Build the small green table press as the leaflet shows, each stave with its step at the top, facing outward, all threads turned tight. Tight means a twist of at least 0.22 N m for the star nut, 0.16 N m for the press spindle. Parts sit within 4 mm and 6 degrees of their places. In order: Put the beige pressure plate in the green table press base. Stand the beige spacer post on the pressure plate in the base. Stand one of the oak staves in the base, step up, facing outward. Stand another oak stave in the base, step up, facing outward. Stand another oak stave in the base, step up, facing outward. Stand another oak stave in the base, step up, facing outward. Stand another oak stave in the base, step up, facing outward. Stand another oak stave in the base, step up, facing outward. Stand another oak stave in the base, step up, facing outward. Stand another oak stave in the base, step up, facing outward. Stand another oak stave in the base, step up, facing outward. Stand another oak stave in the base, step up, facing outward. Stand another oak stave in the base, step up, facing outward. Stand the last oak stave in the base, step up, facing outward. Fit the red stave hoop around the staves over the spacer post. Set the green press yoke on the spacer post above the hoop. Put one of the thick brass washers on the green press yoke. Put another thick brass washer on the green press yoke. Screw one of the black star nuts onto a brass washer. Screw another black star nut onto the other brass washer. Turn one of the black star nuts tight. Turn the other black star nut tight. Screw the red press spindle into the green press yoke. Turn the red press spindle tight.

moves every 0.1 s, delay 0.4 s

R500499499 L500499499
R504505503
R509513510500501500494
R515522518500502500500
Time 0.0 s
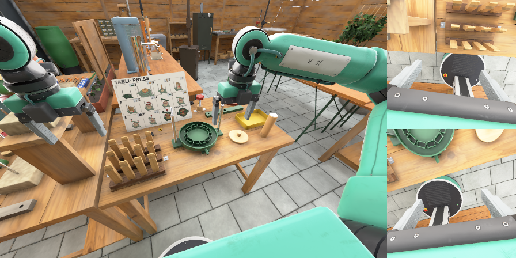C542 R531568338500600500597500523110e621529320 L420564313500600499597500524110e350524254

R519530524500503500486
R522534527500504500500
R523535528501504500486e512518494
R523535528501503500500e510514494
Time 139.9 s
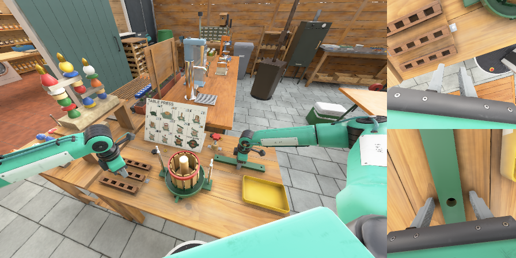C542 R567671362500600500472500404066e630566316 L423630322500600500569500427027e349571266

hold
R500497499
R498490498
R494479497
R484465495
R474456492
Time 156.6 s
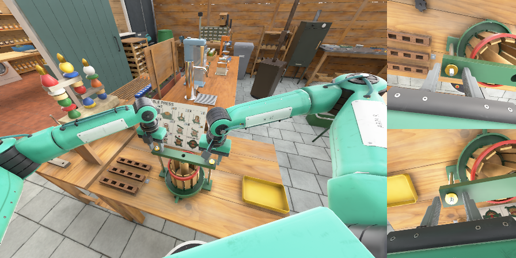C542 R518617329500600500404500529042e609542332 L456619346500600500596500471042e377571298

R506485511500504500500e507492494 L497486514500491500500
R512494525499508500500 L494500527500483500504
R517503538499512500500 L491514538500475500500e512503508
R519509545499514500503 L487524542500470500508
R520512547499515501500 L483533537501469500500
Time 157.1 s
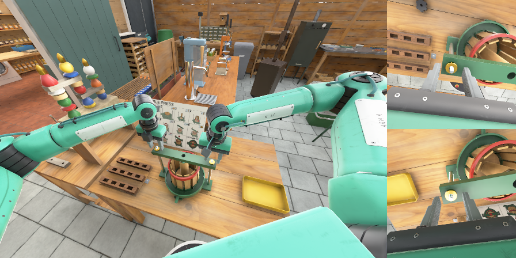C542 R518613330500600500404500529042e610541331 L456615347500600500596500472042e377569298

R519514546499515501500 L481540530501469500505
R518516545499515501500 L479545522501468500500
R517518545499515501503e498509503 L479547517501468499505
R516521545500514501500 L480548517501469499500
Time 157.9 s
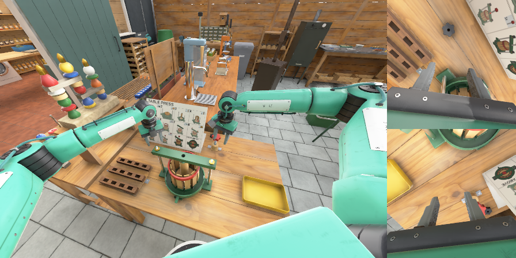C542 R533621365497600495422500563048e617547327 L444639372500600499586500550060e384580301

R511527543500515501500 L491522504
R508528542500515501500 L495510500
R503529542501515501500
R495531540501515501500
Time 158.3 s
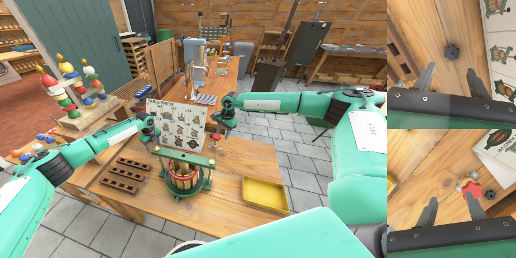C542 R540632384494600494438501578053e614552330 L437659380500600499569500573060e389589301

R488534537501514502500
R480534531501512502500
R476532524501510501500
R477524514501506500500
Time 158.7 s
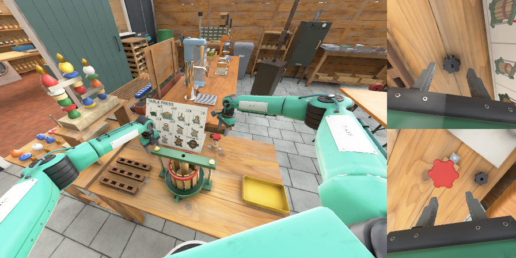C542 R545644403491599495457501590053e605560336 L434665381500600500569500572060e390591301

R483516506
R490507502501501500500 L500499498
hold
R499498499
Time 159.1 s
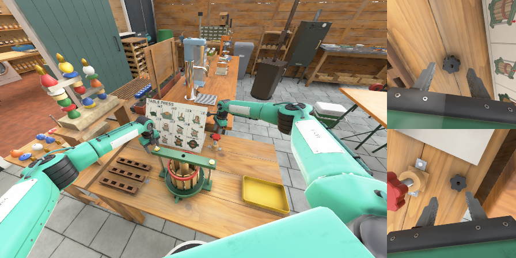C542 R538659417488599496474501597053e588572342 L434665381500600500569500572060e390591300

hold
hold
hold
hold
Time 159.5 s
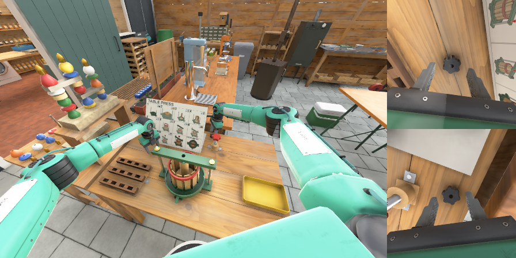C542 R534664419488599497477500597053e581575343 L434665381500600500569500572060e390591300

R500498498
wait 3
R500506499500499500500 L500508499
R501514498 L501516498
R501517498 L501518498500499500500
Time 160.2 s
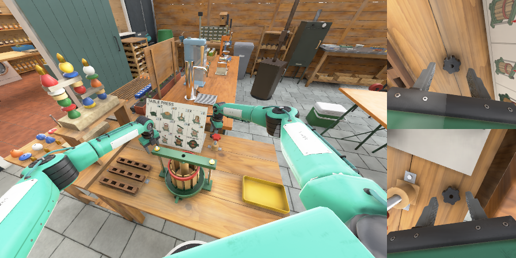C542 R534664419488599497477500597053e582575343 L434665381500600500569500572060e390591301

R500514498 L500514498
R500507498 L500509498
R500502498
L500500499
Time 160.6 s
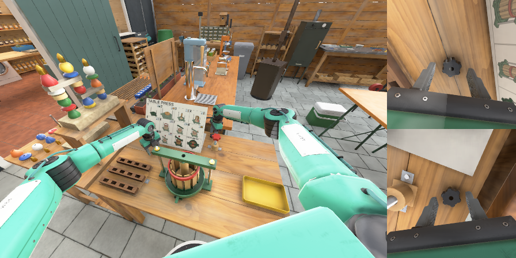C542 R535668419488599497476500597053e580577343 L435670381500600500569500572060e391593300

hold
R500499499500500500472 L500499499500500500465
L500499499
hold
hold
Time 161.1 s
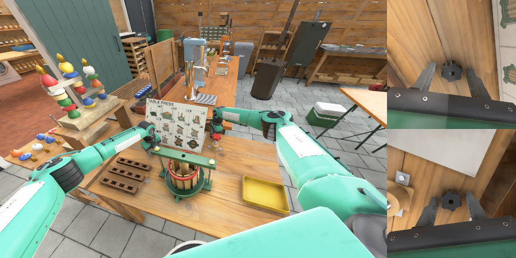C542 R534671419488599497476500597053e579580343 L435673381500600500569500573060e392595300

hold
hold
R500488498500493500500 L501490496
R500476497500486500500 L502479492500499500500e493490501
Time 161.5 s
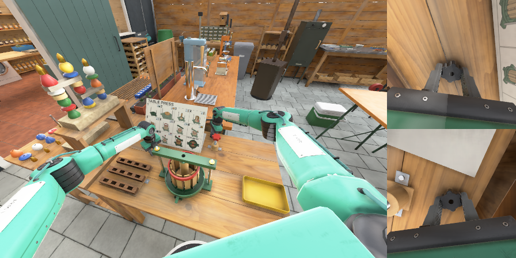C542 R535671419488599497476500597035e579580343 L435673381500600500569500573036e393596300

R502465494500477500500e505479502 L504466485500493500500
R502461490500469500500e507478502 L507459478500488500500
R503460486500465500500 L507454475500485500500
R504462483500464500500 L506452475499484500500
R504464480500464500500 L506451476499483499500
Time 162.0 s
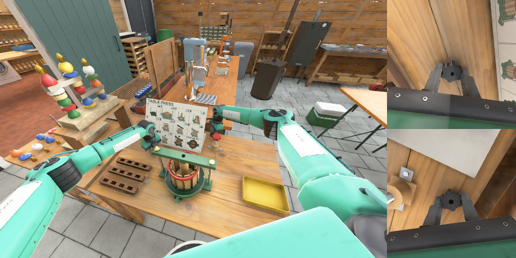C542 R535667418488599495466500594035e580577343 L435669380500600500568500573035e390593300

R503466476499464500500 L505450477499483499500e487482497
R502469472499465500500 L506450476499484500500
R501471470499465500500 L508451475499484500500
R499474468499465500500 L511453474499483500500
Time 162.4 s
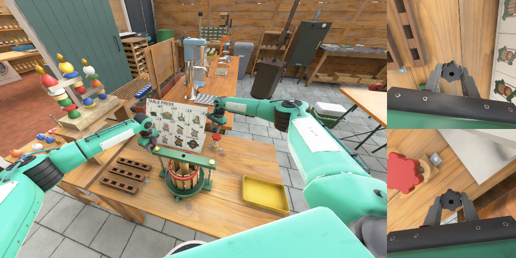C542 R536651414492599491425500566035e587567342 L438651371500600501552500585035e381587297

R498476466500465500500 L514456472499483500500
R496478465500464500500e512485494 L518460471500484500500
R496480465499464500500 L520467472500486500500
R494481464499465500500 L518479477499491500500
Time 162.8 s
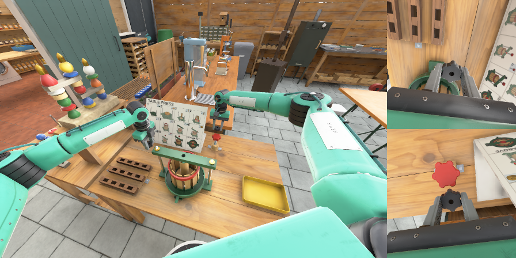C542 R537637403498599488402500519035e596559340 L441630361500600500530500595035e375579295

R493483464499465500500 L514490484499496499500e504495504
R492483464500465500500 L507496492e502497502
R492484464499465500500 L502498497
R492484463499465500500
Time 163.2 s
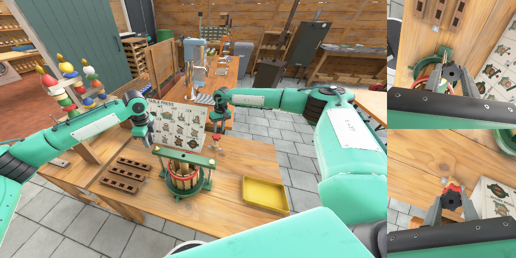C542 R536628389504599489406500466035e603553336 L448613350500600501507499600035e374574296

R492484464500465500500
R493484463500465500500
R493484464499464500500e503491497
R492485464499464500500e500490498
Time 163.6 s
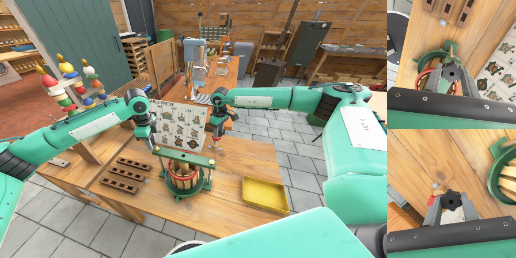C542 R533622373509599493436500423035e608549334 L452611346500600500503500600035e375573296

R492486463499465500500
R491488462500465500500
R489490463500465500500
R487493465499467500500
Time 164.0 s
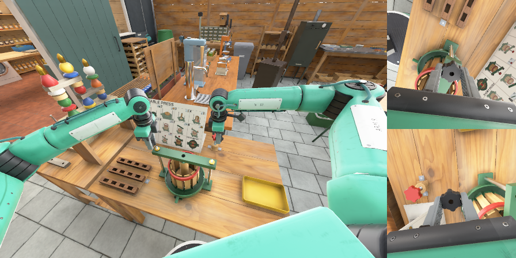C542 R530615358512599499484501401035e611546331 L452611346500600500503500600035e375573296

R486495468499470500500e490495505
R489497475500476500500
R492499483500484500500
R496500491499493500500
